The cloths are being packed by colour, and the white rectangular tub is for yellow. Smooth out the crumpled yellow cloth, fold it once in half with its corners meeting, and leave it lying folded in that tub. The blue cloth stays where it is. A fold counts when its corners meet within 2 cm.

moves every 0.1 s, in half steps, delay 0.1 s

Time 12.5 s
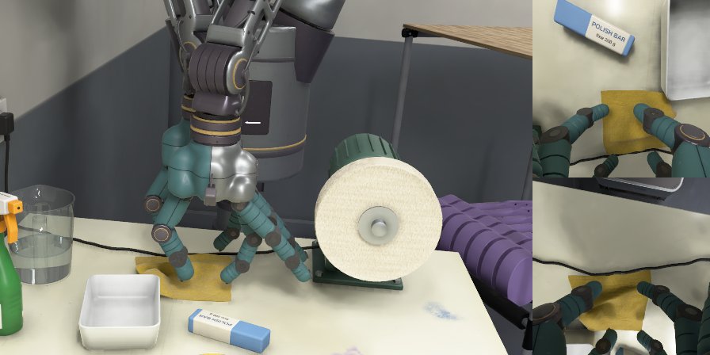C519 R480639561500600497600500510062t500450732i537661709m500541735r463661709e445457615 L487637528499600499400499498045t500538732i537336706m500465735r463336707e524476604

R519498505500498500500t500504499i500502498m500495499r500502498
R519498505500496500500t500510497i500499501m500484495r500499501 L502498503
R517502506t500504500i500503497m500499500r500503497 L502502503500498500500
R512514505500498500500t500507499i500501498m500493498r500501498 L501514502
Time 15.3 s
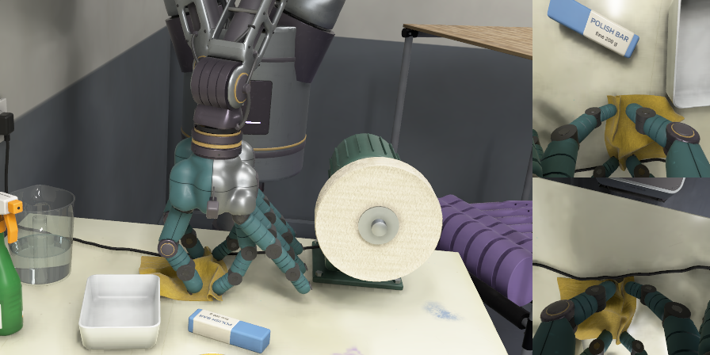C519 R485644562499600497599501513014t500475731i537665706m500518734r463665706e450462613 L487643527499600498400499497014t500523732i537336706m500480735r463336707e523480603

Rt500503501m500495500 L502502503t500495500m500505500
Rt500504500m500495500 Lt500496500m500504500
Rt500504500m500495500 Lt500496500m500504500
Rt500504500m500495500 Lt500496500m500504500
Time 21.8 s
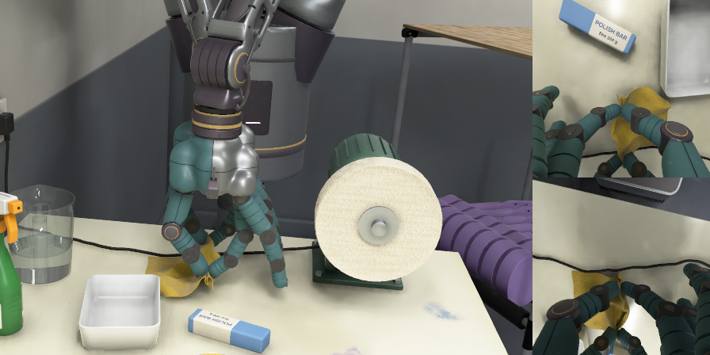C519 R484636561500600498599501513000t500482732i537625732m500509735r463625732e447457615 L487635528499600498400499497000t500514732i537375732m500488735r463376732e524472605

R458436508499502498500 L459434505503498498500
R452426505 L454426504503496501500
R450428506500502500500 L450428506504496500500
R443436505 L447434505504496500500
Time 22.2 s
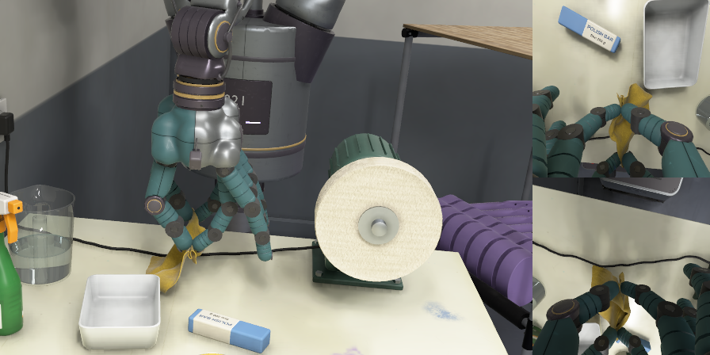C519 R475621562501600496599500512000t500482732i537625732m500509735r463625732e437444623 L477620529500600500400500493000t500514732i537375732m500488735r463376732e520465608

R435446507500502500500 L438446505504498500500
R426456508500502500500 L430458506504498500500
R419464507 L423466507504498500500
R418470506501502502500 L422470508503498501500
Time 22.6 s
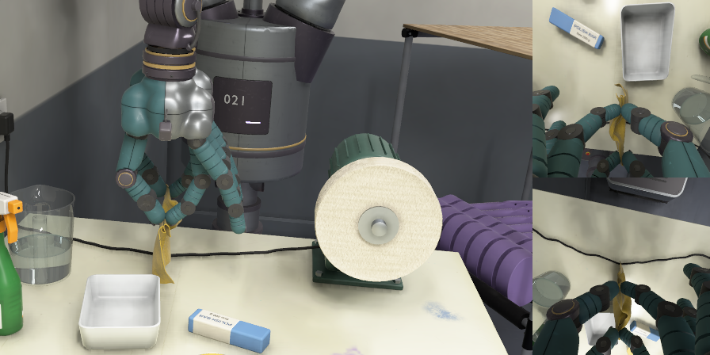C519 R463613563501600495599500511000t500482732i537625732m500509735r463625732e429438628 L465612530500600503400500492000t500514732i537375732m500488735r463376732e515465610

R422472505 L425472506503498501500
R439476507498502501500 L439478507
R457482506 L461482504501498502500
R482490506 L484490505
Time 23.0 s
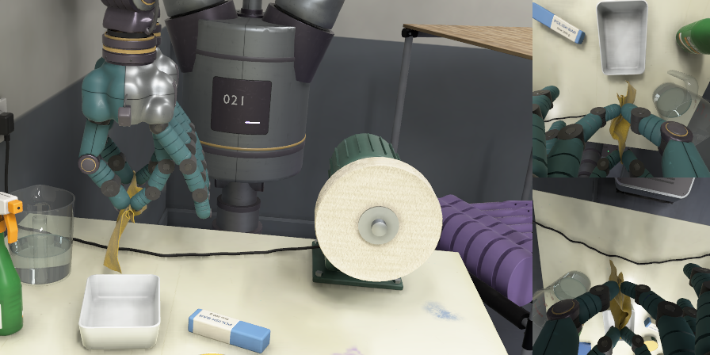C519 R448608564501600494599499511000t500482732i537625732m500509735r463625732e418434634 L451607531501600505400501490000t500514732i537376732m500488735r463376732e505469612

L498494501
hold
hold
R501496502501500502500 L502496503
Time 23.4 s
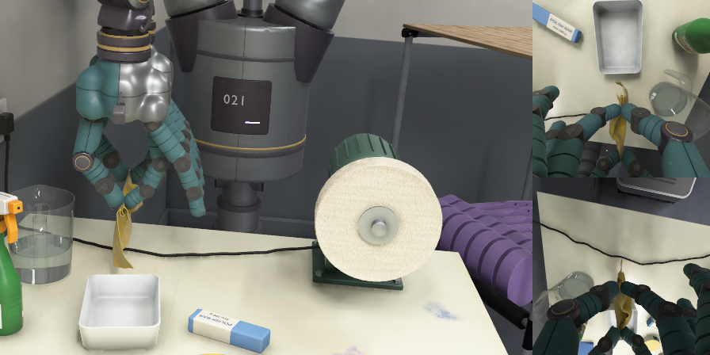C519 R447608564501600494599500510000t500482732i537625732m500509735r463625732e417434635 L450606531500600505401500490000t500514732i537376732m500488735r463376732e504470612

hold
hold
hold
hold
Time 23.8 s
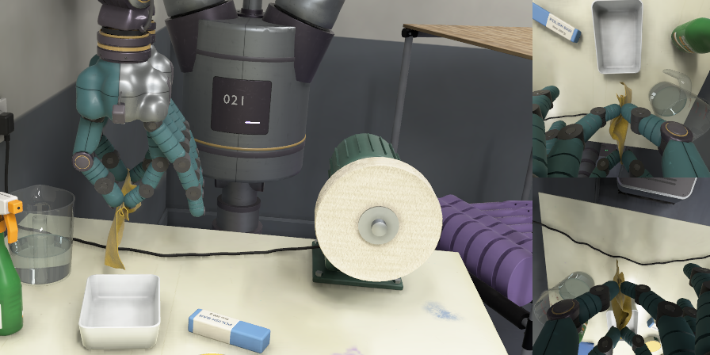C519 R446608564500600495599500510000t500482732i537625732m500509735r463625732e417434635 L450606531499600505401500490000t500514732i537376732m500488735r463376732e504469612

R504496502 L505496501
R505496504
hold
R504498502 L502496503
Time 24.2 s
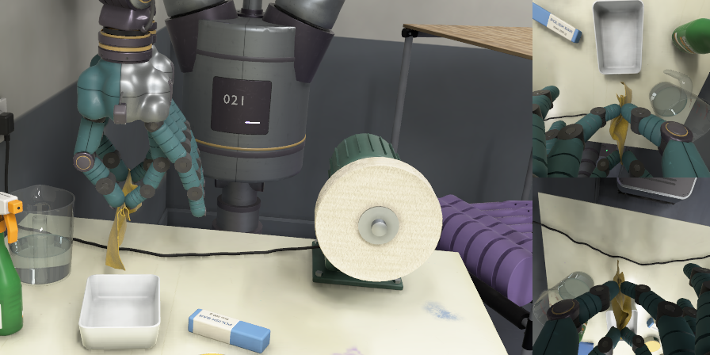C519 R447607564500600495599500510000t500482732i537625732m500509735r463625732e417434635 L450606531499600505401500490000t500514732i537376732m500488735r463376732e505469612

hold
hold
hold
hold
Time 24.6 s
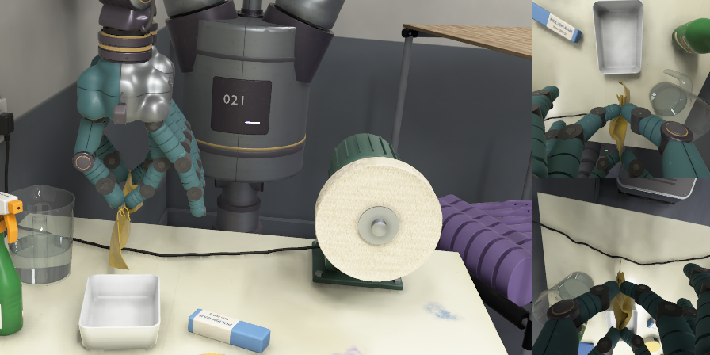C519 R447608564500600495599500510000t500482732i537625732m500509735r463625732e417434634 L450606531499600505401500490000t500514732i537376732m500488735r463376732e504469612

hold
hold
hold
hold
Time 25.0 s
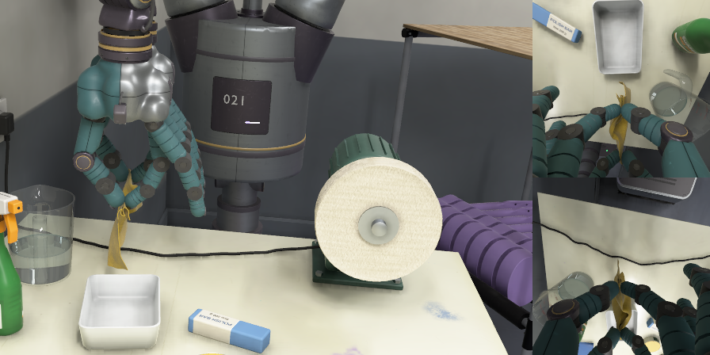C519 R447608564500600495599500510000t500482732i537625732m500509735r463625732e417434635 L450606531499600505401500490000t500514732i537376732m500488735r463376732e504469612

R503498501 L504498502
R510510501 L511512503
R519526501 L520526502
R533538502 L535538501
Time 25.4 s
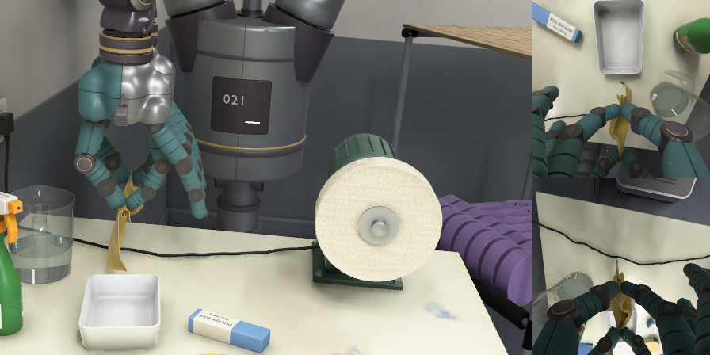C519 R448609564500600495599500510000t500482732i537625732m500509735r463625732e418434634 L451608531500600505401500490000t500514732i537376732m500488735r463376732e505470612

R546538499 L547536498e528522481
R559530498 L557532499
R564526500 L563526501
R564526500 L564524500
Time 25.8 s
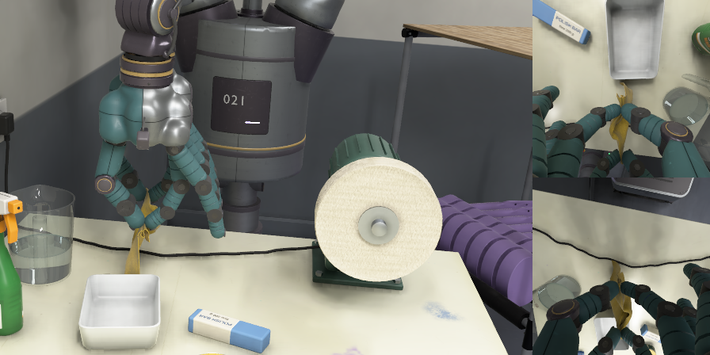C519 R457617563500600495599500510000t500482732i537625732m500509735r463625732e424439628 L460616530499600505401500490000t500514732i537376732m500488735r463376732e510471609

R562528499 L565526497
R563530498 L562532499
R563534498 L562536499
R562538499 L561538502
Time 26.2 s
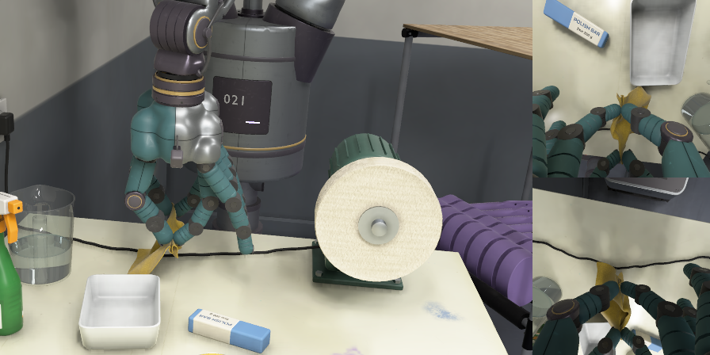C519 R469624563500600495599501510000t500482732i537625732m500509735r463625732e434444623 L473623530499600505401500490000t500514732i537376732m500488735r463376732e516471607

R561540502 L562538499
R562534499 L562534499
R563528498 L562530499
R556524498 L557524499
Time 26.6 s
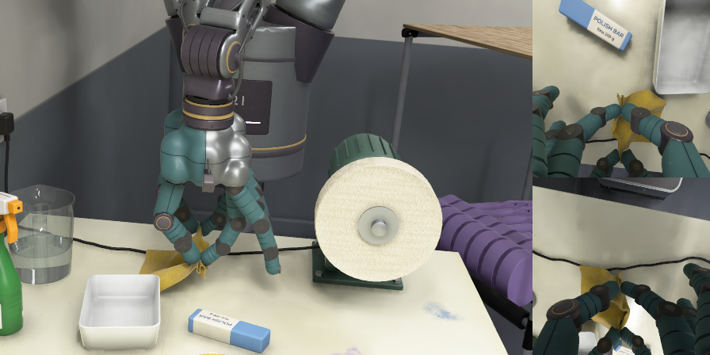C519 R483633562500600495599501510000t500482732i537625732m500509735r463625732e447452617 L487632529499600505401500490000t500514732i537376732m500488735r463376732e524474604

R544526500 L546526499
R520532502 L523532500
R501538502 L499538503
R488538503 L486538504e492548491
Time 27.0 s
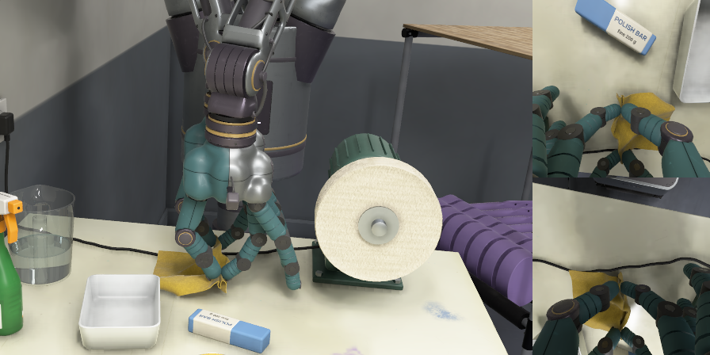C519 R489639562499600495599501510000t500482732i537625732m500509735r463625732e453456615 L493638529499600505401499490000t500514732i537376732m500488735r463376732e527477603

R486532504 L486530504e492544491
R492518502 L493518504e494532494
R500508504499500498500m500467482 L499508503t500479490e492520498
R506506506498500497500t500515493i500509496m500477488r500510495 L508504502499500498500t500486493i500490495m500524488r500490495e495516499
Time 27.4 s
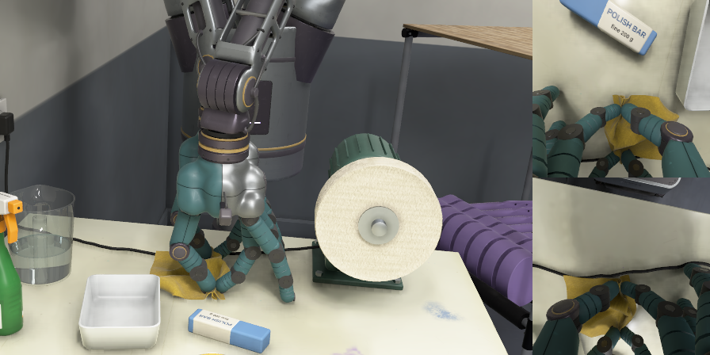C519 R488644562500600495599500510000t500482732i537625732m500509735r463625732e453461613 L491643529499600505401500490000t500514731i537376732m500488735r463376732e526483602

R513504506500500496500t500507497i500522488m500492495r500522488 L515504503501500497500t500495497i500478488m500510495r500474485
R515504505t500496500i500534478m500510499r500530482 L518504503501500497500t500508500i500470482m500493499r500474485
R515504505t500500501i500530479m500506500r500528481 L518504503t500503501i500477485m500497500r500472482
R517504506t500493501m500512501r500519486 L518502503t500509501i500482487m500490500r500481486
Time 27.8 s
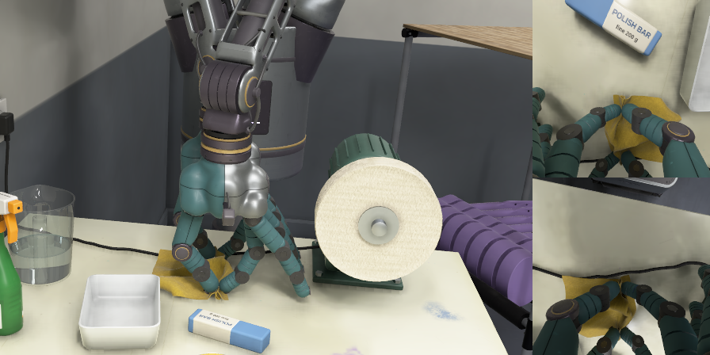C519 R489644562502600495599499510002t500482731i537650717m500513733r463649719e452461613 L493643529501600505401501490001t500516731i537352719m500487733r463352719e526483602

R518504508i500509493m500506501r500511491 L520502502i500488491m500494501r500488490
R518504508t500487501m500509500 L521504504t500513501i500491493m500491501
R517504506t500492501m500502500 L520504502t500508501m500497501r500496496
R517504506t500487501m500507500 L520504502t500512501m500493500r500494494
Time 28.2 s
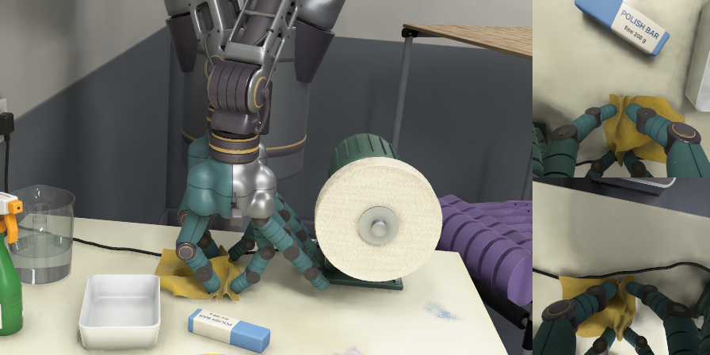C519 R493644563502600494599499510019t500475731i537665706m500522734r463664707e455461613 L496643529500600505401500490019t500526731i537336707m500478734r463340711e528482602

R513502506t500484501m500510500 L517502502t500516500m500487500r500494494
R510496506t500479500m500514500 L513494502t500521500m500480500r500494494
R503484505500500500500t500481500 L504482502t500519500m500486500r500494494
R488462503t500485500 L488462503500500500500t500511500
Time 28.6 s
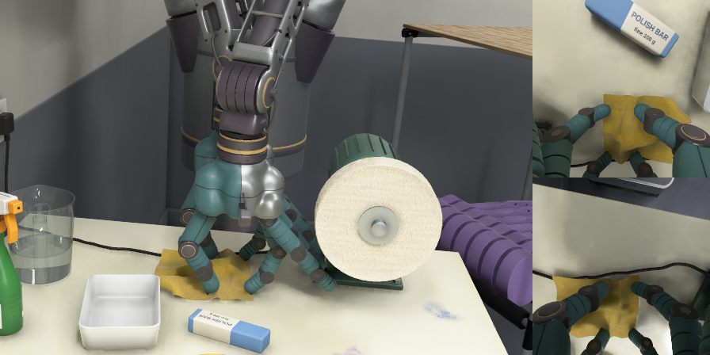C519 R495644563501600495599499510047t500458732i537664706m500533734r463664707e457461614 L499643529500600505401501490050t500543732i537337708m500464735r463340710e530481602

R475444501500500500500t500499500 L476444502499500503500t500497500m500501500
R463444500501500502500t500507500m500501500 L465442499t500492500m500502500
R462458499t500510500 L461456500
R474478499 L472478500t500495500
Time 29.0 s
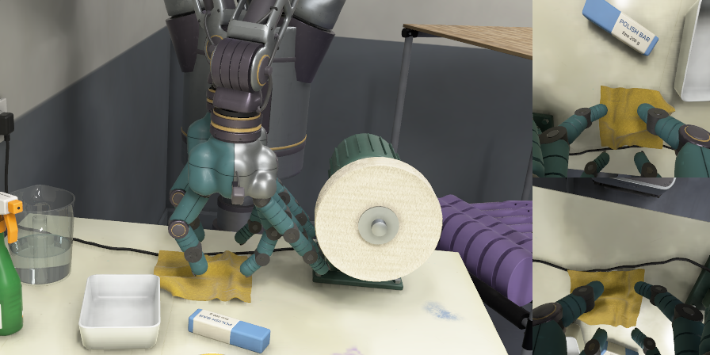C519 R490635563500600494599500511055t500454732i537664706m500537734r463664707e453454616 L493633529499600504401499490054t500544732i537337708m500462734r463340710e529474603

R488492500
hold
hold
hold
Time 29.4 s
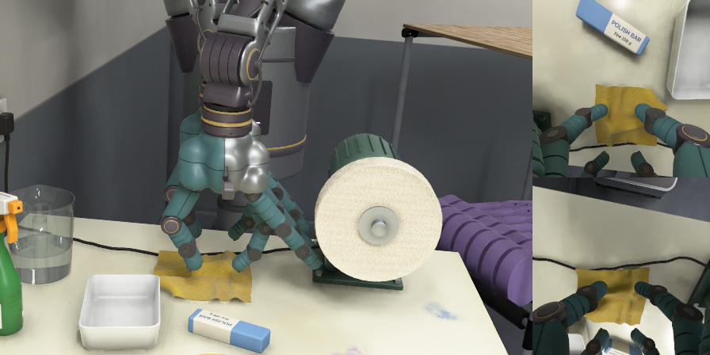C519 R488633563500600495599500511050t500459732i537664706m500537734r463664707e450452617 L491632528499600505401500490050t500541732i537337708m500462734r463340710e527474604

hold
hold
R495496503 L497496502
L495496503
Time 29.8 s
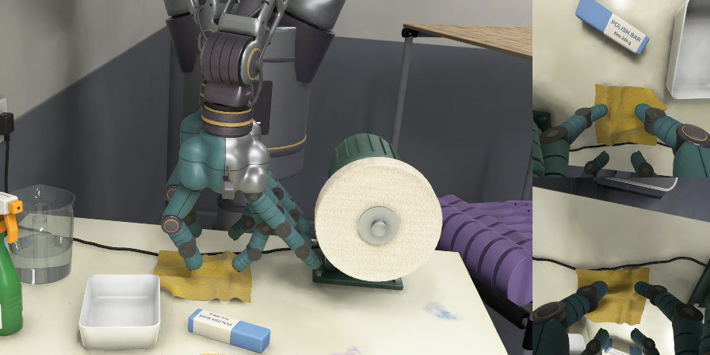C519 R488633563500600495599500510050t500459732i537664706m500538734r463664707e450452617 L491632528499600505401499490050t500540732i537337708m500462734r463340710e527474604

R497496502
hold
hold
hold
R501496513500504500500t500499500 L490500506500514500500r500496496
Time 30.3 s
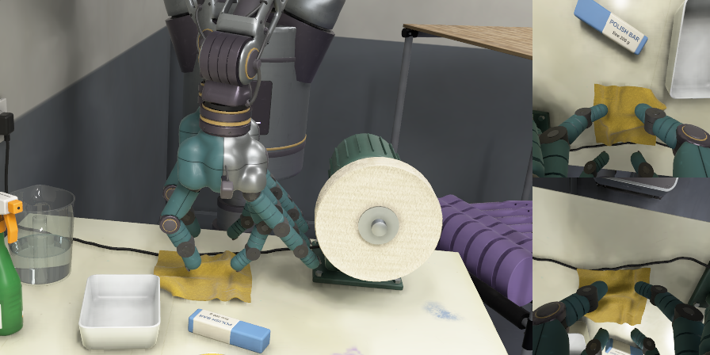C519 R487633563500600495599500510050t500459732i537664706m500538734r463664707e450452617 L491632528499600505401499490050t500540732i537337708m500462734r463340710e527474604

R500494528500506500500t500504499i500498501m500494498r500498502 L476502511498528501500t500496499i500500499m500506498r500497497
R501492541499510498500t500501500i500499500m500498500r500500499 L463506517496540500500t500498500i500499498m500502500r500496496
R503490549499510498500t500503500i500499501m500494499r500499501 L458508520496548500500t500496499i500499499m500506499r500496496e489518497
R502490552500512500500t500509498i500493506m500487497r500493506 L455510521496552500500t500491498i500501500m500513497r500500499
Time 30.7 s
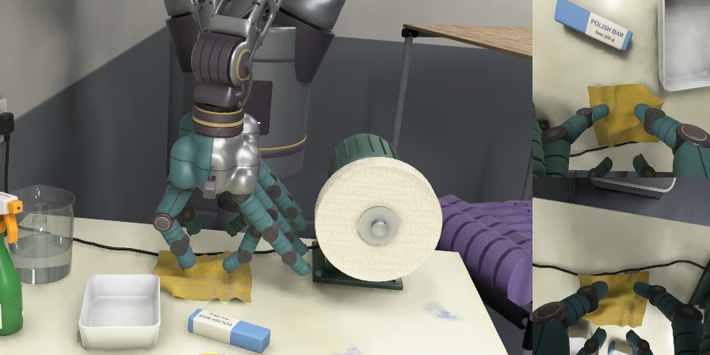C519 R487633567501600495600500506045t500461731i537662708m500534733r463663708e451449619 L487633529499600504400499507045t500539731i537341711m500465733r463342712e525474604

R506490550501512502500t500501500i500501500m500499500r500501499 L457512518496552500500t500499500i500494494m500501500r500494495
R504490546501512502500t500500501i500502498m500504502 L457512518497550502500t500501501m500496501r500496496
R503492545501510502500 L463514516497544502500r500496496
R502494531t500498501m500505501 L475522512497528502500t500503501i500491492r500494494
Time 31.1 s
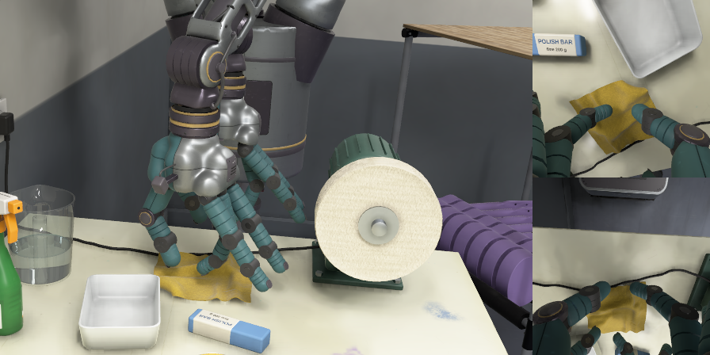C519 R488631577500600494600500497038t500464731i537663708m500531733r463662709e458443623 L478636533501600501410500543038t500535731i537345714m500469733r463342712e522476604

R500496516i500505496 L490530506499512503500r500493494
R500498504503500501500 L498532504r500493494
Ri500504496 L501526502r500494494
R501498502 L499514503i500494494r500494494
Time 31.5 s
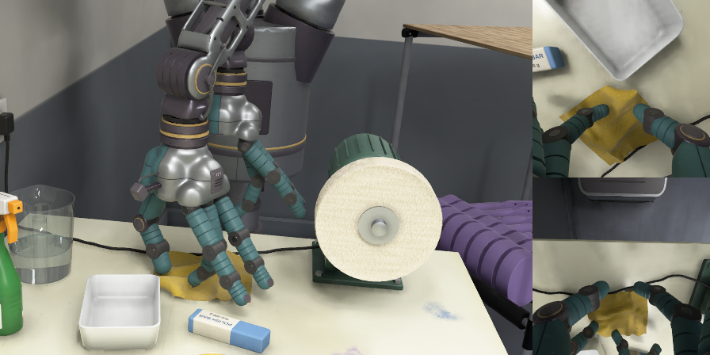C519 R488631581500600494600500495045t500462732i537663707m500535734r463664707e460442624 L474642534500600501416499555044t500538732i537340711m500465734r463342712e521481603

L502504503498500501500r500494494
Lm500499501r500493494
L502504503i500494494
hold
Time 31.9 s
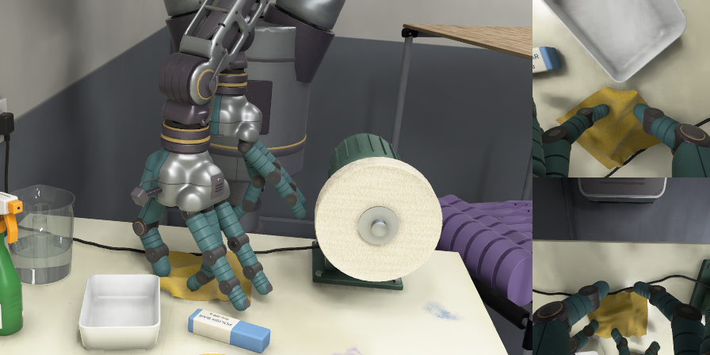C519 R488631581500600495600500495045t500462732i537664706m500535734r463664707e460442624 L474643534499600500416499555044t500537731i537340711m500465734r463342713e522481603

Lt500501501r500496496
Lm500499502
R502496499 Lm500498502
Lr500496496
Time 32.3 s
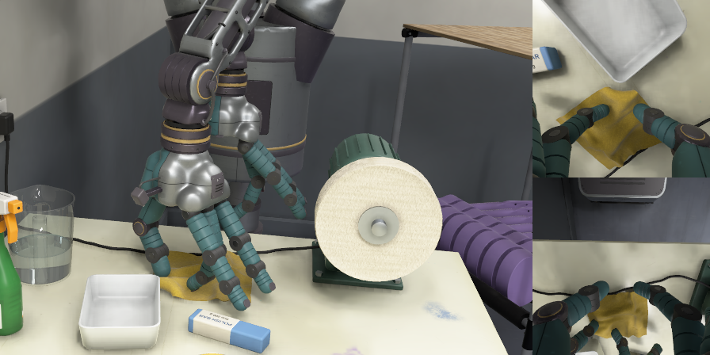C519 R488631581500600495600500495045t500462732i537664706m500535734r463664707e460442624 L474643534499600500416499555044t500538732i537340711m500466734r463339709e522481603

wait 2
L502504503m500497501
L502502503t500497500i500496496m500502501r500496496
Lt500495500m500505500
hold
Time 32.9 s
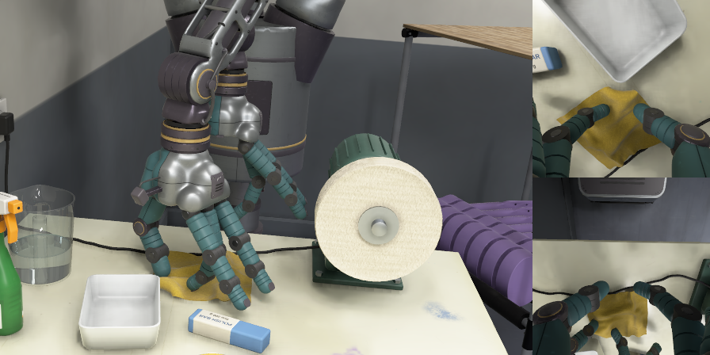C519 R488631580500600495600500495045t500462732i537664706m500535734r463664707e459442624 L474643534499600500416499555043t500538732i537340711m500466735r463340710e521481603

Lt500495500m500505500
L500502504t500495500m500505500
Lt500495500m500505500
Lt500495500m500505500
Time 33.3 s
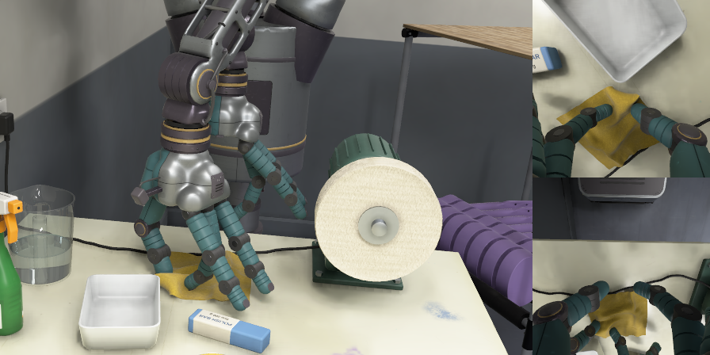C519 R488631580500600495600500495045t500462732i537664706m500535734r463664707e459442624 L474643534499600500416499555031t500532732i537342712m500472734r463341711e521481603

Lt500495500m500504500
Lt500496500m500504500
Lt500496500m500504500
Lt500496500m500504500
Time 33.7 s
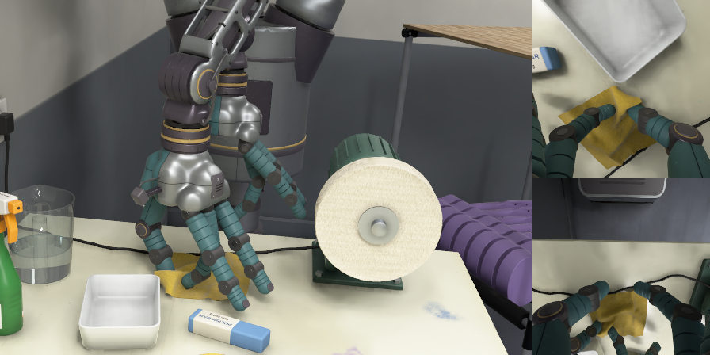C519 R488631580500600495600500495045t500462732i537664706m500535734r463664707e459442624 L474643534499600500416499555021t500527732i537342712m500478734r463341711e522481603

Lt500496500m500504500
Lt500496500m500504500
Lt500496501m500504501
Lm500504501
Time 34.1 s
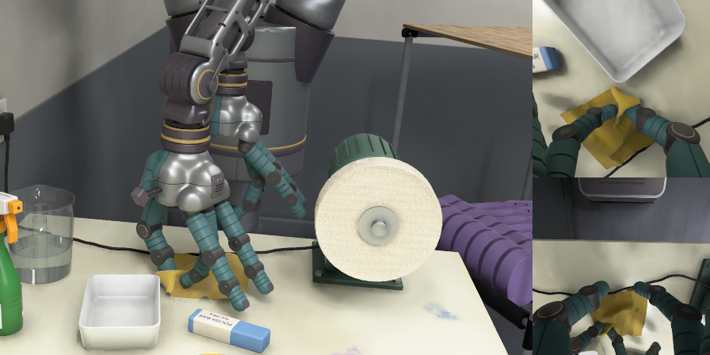C519 R488631580500600495600500495045t500462732i537664706m500535734r463664707e459442624 L474643534499600500416499555012t500522731i537342712m500482734r463341711e522481603

Lt500496500m500504500
Lt500495500m500505500
Lt500495500m500505500
Lm500505500
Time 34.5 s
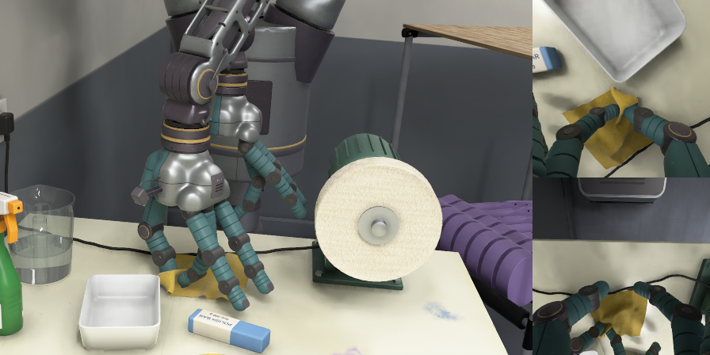C519 R488631580500600495600500495045t500462732i537664706m500535734r463664707e459442624 L474643534499600500416499555003t500518731i537342712m500487734r463341711e522481603

Lt500501500m500505500
Lt500498499m500503498
Lt500495498i500497497m500508497r500498498
Lt500493498i500504503m500509496r500505504
Li500508506r500509507
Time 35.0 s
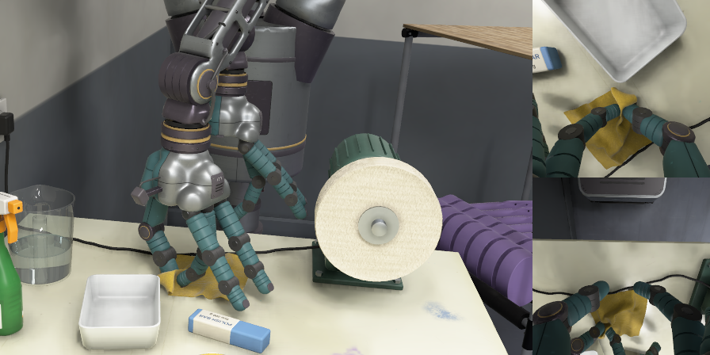C519 R488631580500600495600500495045t500462732i537664706m500535734r463664707e459442624 L474643534499600500416499555000t500517732i537345714m500489735r463343713e522481603

Li500509507r500510508
Li500506504r500507505
Li500502502r500504502
Li500501501r500502501
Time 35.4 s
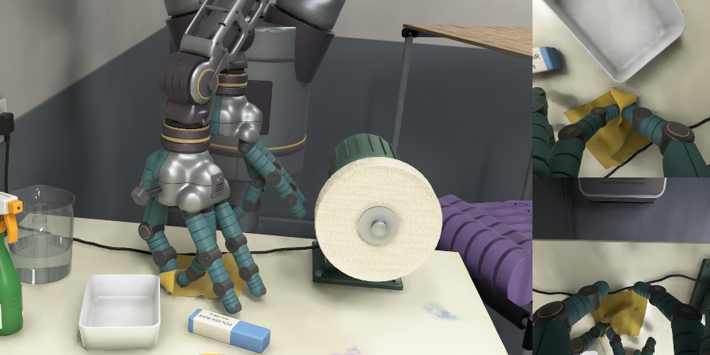C519 R488631580500600495600500495045t500462732i537664706m500535734r463664707e459442624 L474643534499600500416499555000t500517732i537357724m500489735r463356723e522481603

L502498503t500489496i500496497m500517493r500496497
L503490505496500500500t500482492m500528486
L503480505490500503500t500478490i500499499m500534483r500493495
L503470505484500509500i500504502m500534482r500496497
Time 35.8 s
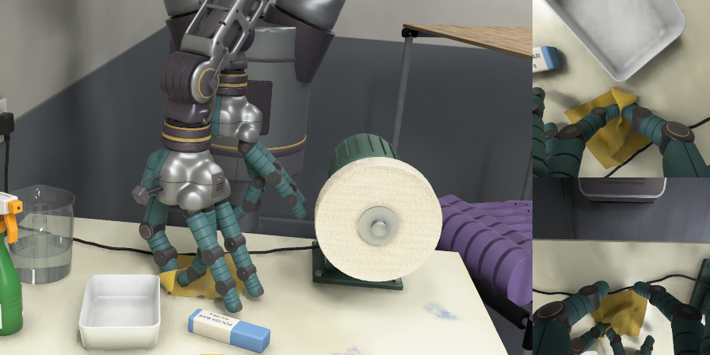C519 R488631580500600495600500495045t500462732i537664706m500535734r463664707e459442624 L474643534498600499416499555000t500516732i537355722m500489735r463360726e522480603

L506464506479498512500i500506504r500497498
L505464509477500516500i500507504
L502466508478500515500i500507504r500496497
L504472507484500512500i500504502
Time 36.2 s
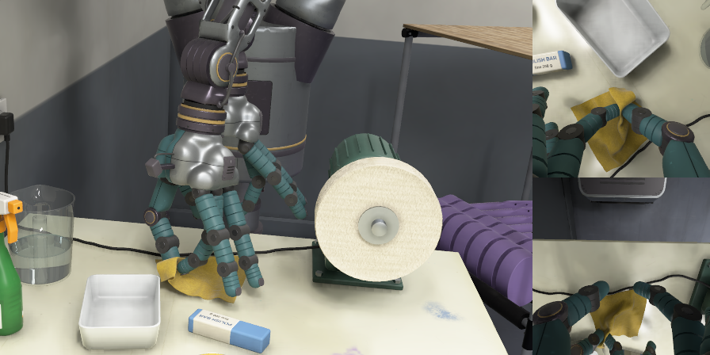C519 R488631581500600495600500495045t500462732i537664706m500535734r463664707e459442624 L474636535489598484416500555000t500516732i537362726m500489735r463361726e524466607

L503482505491498508500i500505502
L500490504i500505502
L501496502500500500500i500505502
Li500506503
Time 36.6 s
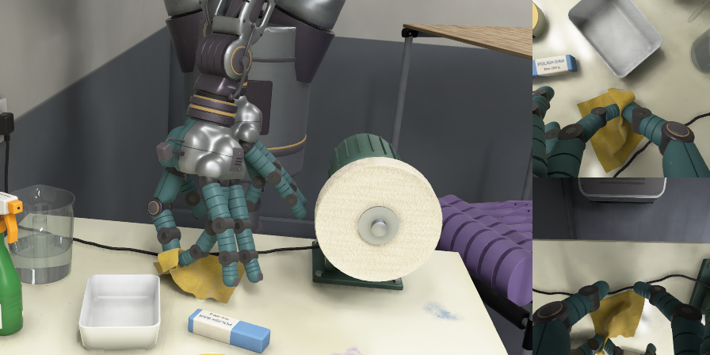C519 R488631580500600495600500495045t500462732i537664706m500535734r463664707e459442624 L475634535484596477416499554000t500516732i537369729m500489735r463365729e525459610

Li500506502
L499496503i500505502
Li500503501
hold
hold
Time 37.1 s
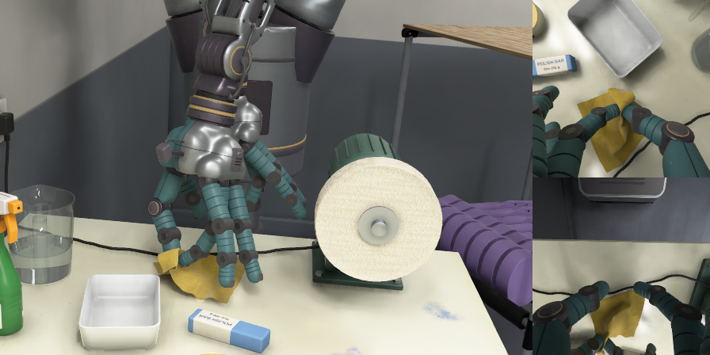C519 R488631580500600495600500495045t500462732i537664706m500535734r463664707e460442624 L475634535485596478416499555000t500516732i537375732m500489735r463365729e525459609

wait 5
L497506499
L495514496
L494524494
L497524495
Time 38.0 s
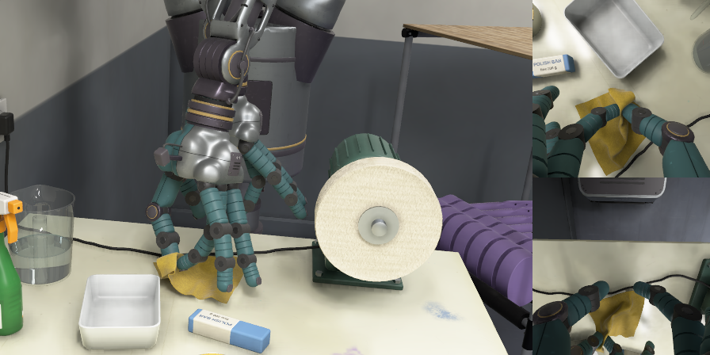C519 R488631580500600495600500495045t500462732i537664706m500535734r463664707e459442624 L474636534485596478416499555000t500516732i537375732m500489735r463365729e525461609

L504522507502500499500
L509518516504500495500
L513510518511500491500e509528488
L512508521516500488500
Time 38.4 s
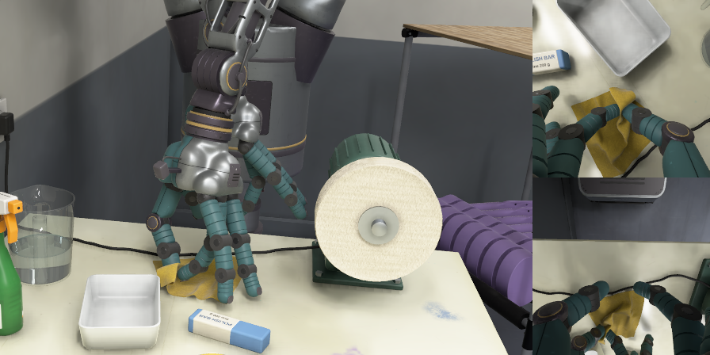C519 R488631580500600495600500495045t500462732i537664706m500535734r463664707e460442624 L475641535487597480416500555000t500516732i537375732m500489735r463365729e524465607

L513508518520500486500
L509508516522500485500
L504506511521500488500
L503504510517500490500
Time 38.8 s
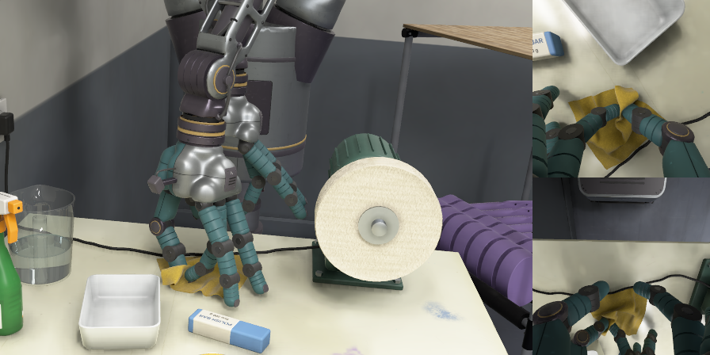C519 R488631580500600495600500495045t500462732i537664706m500535734r463664707e460442624 L477643539496600494416500554000t500516732i537375732m500489735r463365729e524471605

hold
hold
hold
hold
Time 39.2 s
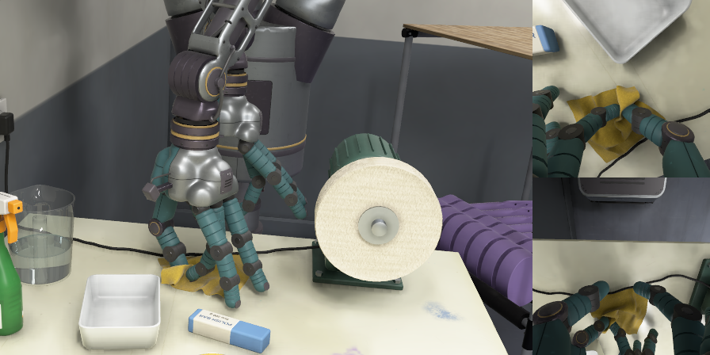C519 R488631580500600495600500495045t500462732i537664706m500535734r463664707e460442624 L478643540499600500416499554000t500516732i537375732m500489735r463365729e524476604

L504504507m500533483
L506504510t500484493i500490495m500525488
L507504512t500497498i500474486m500505496r500483488
L509504511t500501500i500473484m500498499r500472479
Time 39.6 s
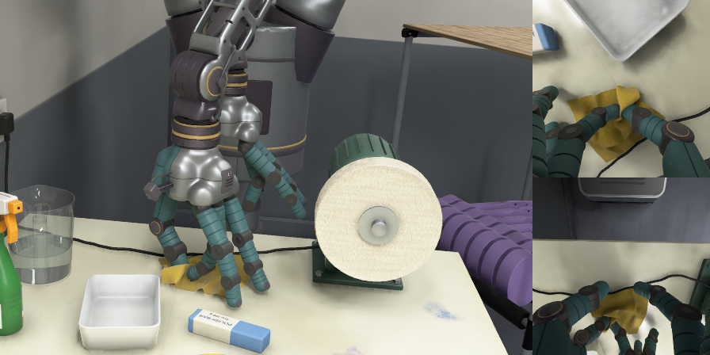C519 R488631580500600495600500495045t500462732i537664706m500535734r463664707e460442624 L478643540499600500416499554000t500516732i537371730m500489735r463365729e524475604

L510504513t500507500i500479486m500490500r500474480
L510504513t500505501i500482486m500494501r500483486
L507504512t500511501i500486489m500489501r500489490
L507502512r500491492
